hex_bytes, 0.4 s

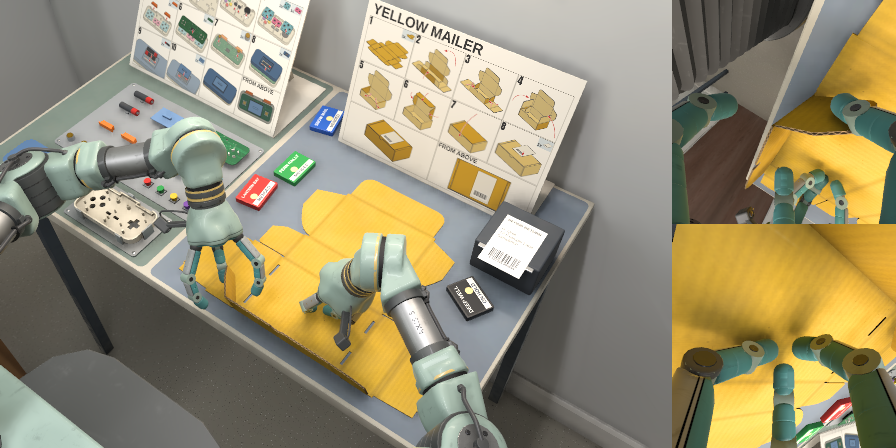R -25 994 634, -38 88 28, -73 -47 50, 15, tips 0 -14 145, 14 8 147, -14 8 147. L -179 945 634, 14 87 -48, -25 50 83, 82, tips 0 49 147, 42 -24 147, -42 -24 147. Base. Camera 1015, 0 78 63, 100 0 0

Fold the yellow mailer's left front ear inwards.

800800800800800800CB680080080080080080080080080081B7CB7E57A3ACCCE26BC800800800800800800800800800800800800
